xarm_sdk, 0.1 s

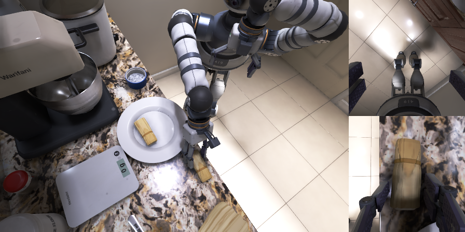R 631 -32 935, 40 19 -90, 67 -73 14, 54. L 344 7 1087, 0 0 -100, 0 -100 0, 120. Camera 813 -108 1520, -48 -5 -88, -24 97 7
right.set_servo_cartesian([631.0, -32.4, 934.6, 171.0, -24.9, 46.6])
right.set_gripper_position(381)
left.set_servo_cartesian([343.7, 7.2, 1087.4, 180.0, -0.1, 0.1])
left.set_gripper_position(850)

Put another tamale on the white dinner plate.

right.set_servo_cartesian([643.5, -21.7, 934.6, 170.6, -26.8, 47.0])
left.set_servo_cartesian([343.9, 7.2, 1087.4, 180.0, -0.1, 0.1])
